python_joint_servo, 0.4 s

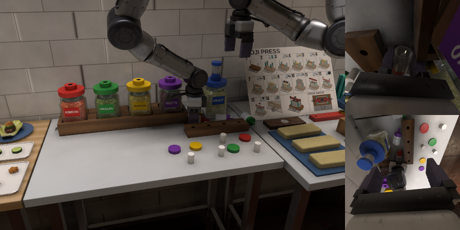R joints -28 -1 -38 137 -19 -114 -53, 160 -61 299, -1 1 -100, -98 17 1, 94. L joints 32 19 -107 82 30 -59 -30, 232 65 27, -1 1 -100, 86 -52 -1, 35. Torso joints 652. Base. Camera -581 598 515, 79 -43 -44, -47 -88 0
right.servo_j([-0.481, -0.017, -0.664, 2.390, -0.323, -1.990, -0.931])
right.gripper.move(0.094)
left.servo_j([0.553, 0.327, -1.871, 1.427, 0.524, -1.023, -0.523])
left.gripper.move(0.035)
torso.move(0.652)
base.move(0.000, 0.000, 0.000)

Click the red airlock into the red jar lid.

left.servo_j([0.634, 0.425, -1.849, 1.755, 0.515, -1.245, -0.454])
left.gripper.move(0.025)
